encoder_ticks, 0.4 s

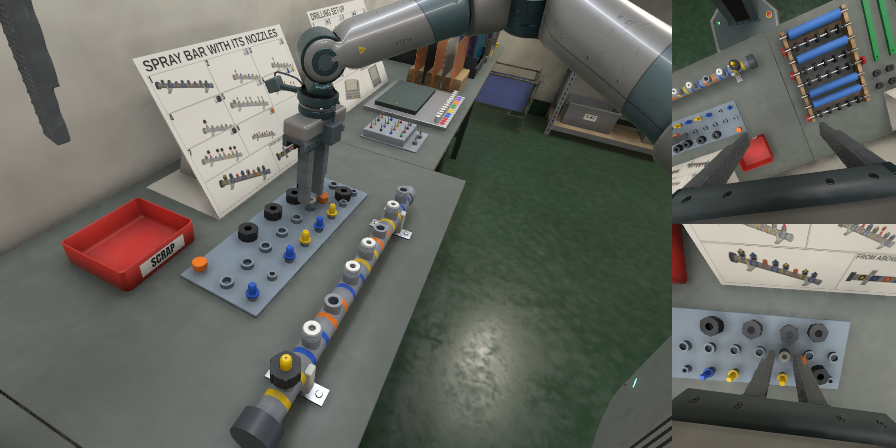R joints 109 36 -122 94 -75 69 44, 648 -245 47, 0 0 -100, 12 -99 0, 34. L joints 125 37 -103 92 -62 98 -126, 594 221 319, 0 0 -100, 0 100 0, 128. Torso joints 563. Base. Camera 243 244 470, 45 -65 -61, -77 -63 10
3289,2462,660,3117,1191,2835,2546,34,3469,2469,881,3096,1339,3163,615,128,563,0,0,2048

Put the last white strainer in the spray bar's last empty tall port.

3281,2462,658,3117,1183,2826,2549,34,3468,2469,881,3096,1339,3163,615,128,563,0,0,2048
